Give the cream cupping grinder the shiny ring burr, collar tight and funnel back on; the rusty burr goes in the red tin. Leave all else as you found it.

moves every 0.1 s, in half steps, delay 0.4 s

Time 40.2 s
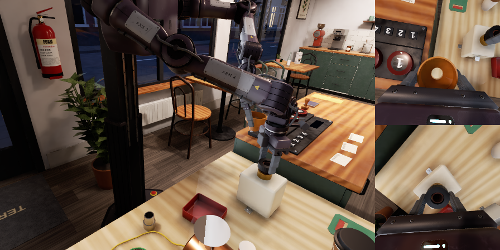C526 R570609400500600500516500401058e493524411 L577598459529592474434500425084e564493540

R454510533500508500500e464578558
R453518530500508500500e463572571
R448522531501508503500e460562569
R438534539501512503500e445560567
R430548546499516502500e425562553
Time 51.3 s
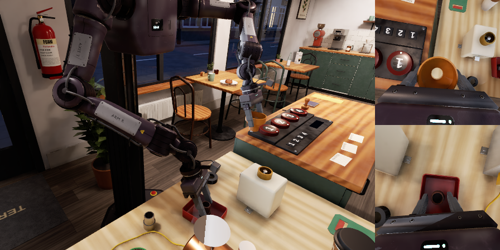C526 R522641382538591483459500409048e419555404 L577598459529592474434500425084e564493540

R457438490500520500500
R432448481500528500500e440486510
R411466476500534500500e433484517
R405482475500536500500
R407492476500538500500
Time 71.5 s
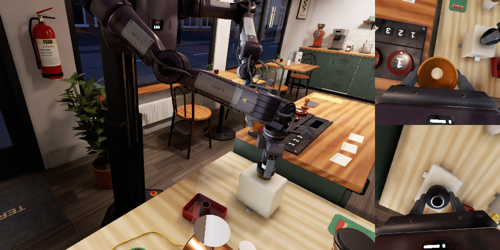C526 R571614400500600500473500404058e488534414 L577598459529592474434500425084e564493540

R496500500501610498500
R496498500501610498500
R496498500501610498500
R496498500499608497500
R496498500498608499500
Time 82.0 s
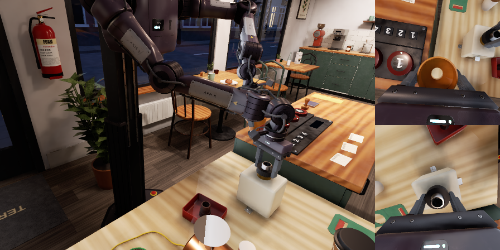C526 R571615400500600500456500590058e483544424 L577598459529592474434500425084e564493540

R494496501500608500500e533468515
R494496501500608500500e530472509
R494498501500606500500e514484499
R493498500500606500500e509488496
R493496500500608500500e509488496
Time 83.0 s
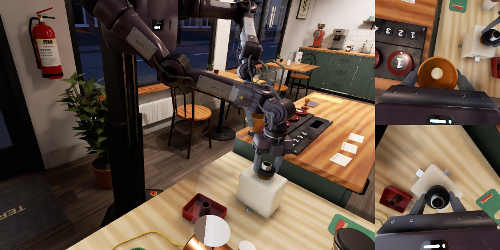C526 R571615401500600500600500494058e489539431 L577598459529592474434500425084e564493540

R493496500500608500500e507492497
R493496500500608500500e505494496
R493496500500600500500e507490497
R493496500500560500500
R492496502500520500500
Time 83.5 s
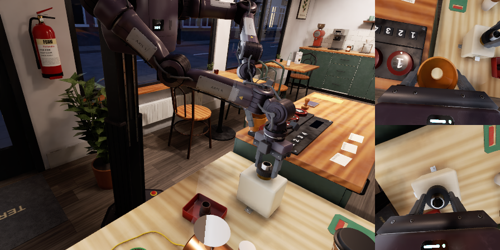C526 R571615400500600500545500411058e489539430 L577598459529592474434500425084e564493541

hold
hold
R492496502500498500515
hold
hold
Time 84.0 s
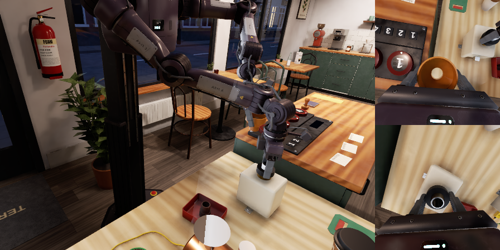C526 R571615400500600500477500403058e489539431 L577598459529592474434500425084e564493541

hold
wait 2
R498498496500492500500
R498498496500454500500
R496498500500412500500
R494498501500394500500
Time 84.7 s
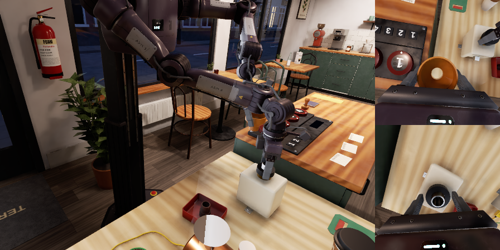C526 R570615401500600500477500403073e489539431 L576597459530592474434500425084e564493541

R494496501501392498500
R494498499501392498500
R496498500500392500500
R496498500500392500500
R496498500500392500500e503488472
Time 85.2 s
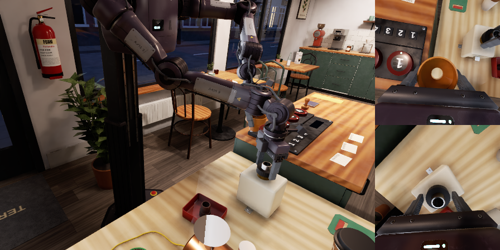C526 R571615401500600500533500405073e486542429 L577598459529592474434500425084e564493540

R496498500500394500500
R497498501503394499500
R497498501503392499500
R496496500500392500500
R496496500500394500500
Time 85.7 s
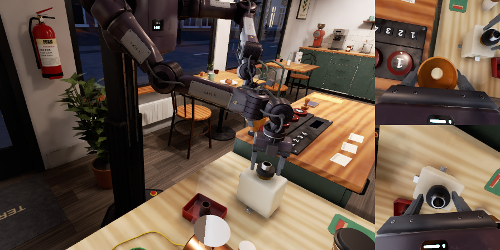C526 R570615401500600499598500481073e483544424 L577598459529592474434500425084e564493540

R496496502500394500500
R494498501500392500500
R494498501502392501500
R494496501502394501500
R494496501500394500500
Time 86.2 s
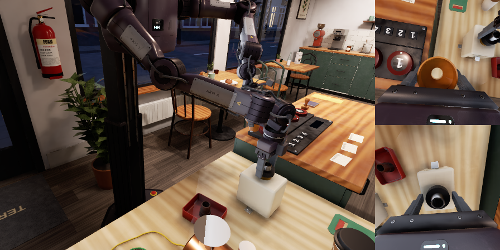C526 R570615400500600500566500575073e486539417 L577598459529592474434500425084e564493540

R494496501500392500500
R494496501500392500500
R494496501500392500500e513480501
R494496501500392500500e503496502
R494496501500392500500
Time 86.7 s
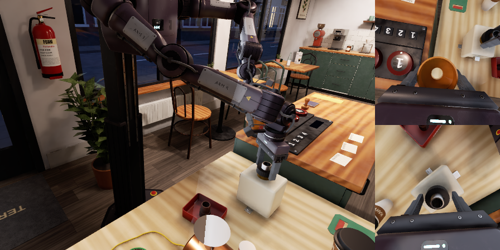C526 R570615400500600500468500595073e491530413 L577598459529592474434500425084e564493540

R492496502500392500500e505492503
R493496503501392498500e500500500
R493496500501392498500e502498501
R493496500498392499500e503494502
R493496500498392499500e505494503
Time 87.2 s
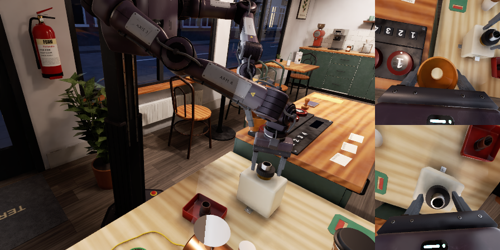C526 R571615400499600500402500520073e494525413 L577598459529592474434500425084e564493541

R494498501500392500500e505494503
R494496501500392500500e505494503
R493496503500392500500e505494503
R493496500500400500500e505494503
R493496500500438500500
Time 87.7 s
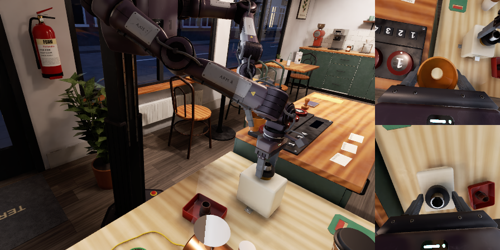C526 R571615400500600500433500426073e493526413 L577598459529592474434500425084e564493540

R492496502500478500500
R493496503
hold
hold
R494496501501502498460
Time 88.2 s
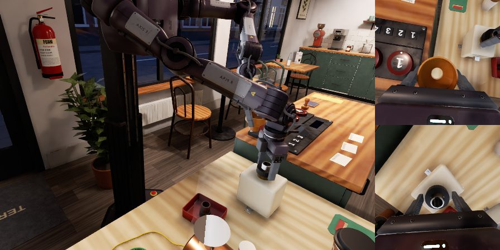C526 R571615400500600500515500401073e493526413 L577598459529592474434500425084e564493540

R493496500501500498460
R493496500500500500460
hold
hold
R493496500498500499460
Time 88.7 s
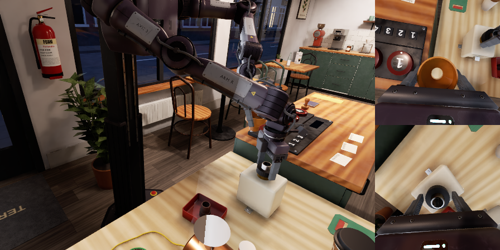C526 R571615400500600500517500401073e493526413 L577598459529592474434500425084e564493540

R493496500498508499490
R493496500498544499490
R493496500498584499490
R494496501498602499500
R494496501500606500500
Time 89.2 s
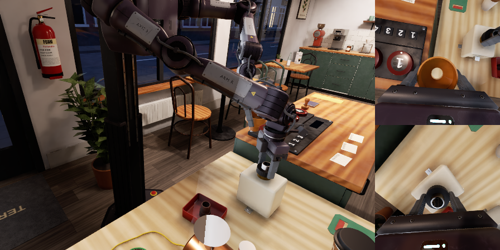C526 R571615400500600500517500401058e494526413 L577598459529592474434500425084e564493540

R494496501500606500500
R494496501500604500500
R494496501500604500500e484530518
R494496501500606500500
R494496501500606500500
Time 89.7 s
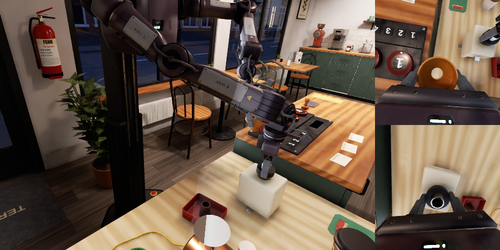C526 R571615400500600500446500416058e490531413 L577598459529592474434500425084e564493541

R494496501500604500500
R494496501500604500500
R494496501500604500500
R494496501500604500500
R494496501500604500500
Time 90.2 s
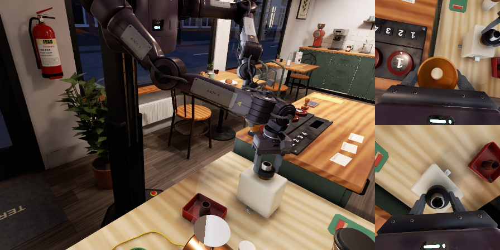C526 R571615400500600500400500502058e485540418 L577598459529592474434500425084e564493541

R494496501500604500500
R494496501500604500500
R494496501500604500500
R494496501500604500500
R494496501500604500500
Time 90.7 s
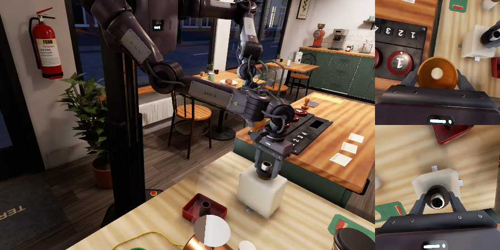C526 R571615400500600500449500586058e483544424 L577598459529592474434500425084e564493540

R494496501500604500500
R493496500500602500500
R493496500500602500500e521478504
R493496500500604500500e510488499
R493496500501604498500e507490497
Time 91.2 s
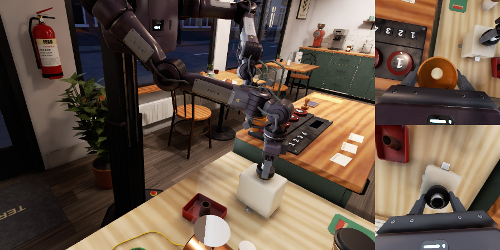C526 R571615400500600500546500589058e486542429 L577598459529592474434500425084e564493540

R493496500500604500500e505490496
R493496500500604500500e505492496
R493496500500604500500e507492497
R494496501500604500500e505492496
R493496500498604499500e507492497
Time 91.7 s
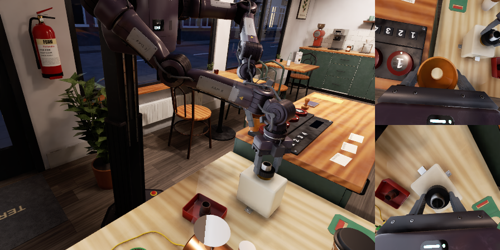C526 R571615400500600500600500509058e489539430 L577598459529592474434500425084e564493541

R493496500498604499500e507492497
R493496500498610499500e507492497
R493498500500608500490e508490495
R493498500500568500490
R494498501498526499490
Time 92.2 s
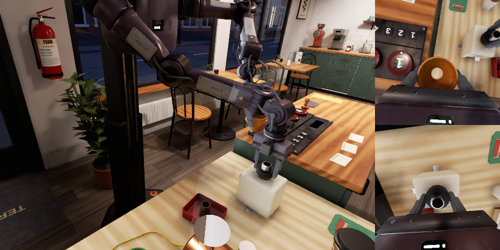C526 R571615400500600500562500422058e489539430 L577598459529592474434500425084e564493541

hold
hold
R496498500500504500500
hold
hold
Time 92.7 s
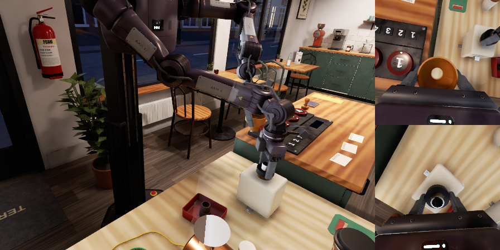C526 R570615400500600500500500400059e489540430 L576598459529592474434500425084e564493541

R496498500500504500522
hold
hold
R494496501
R494490501
R494478499
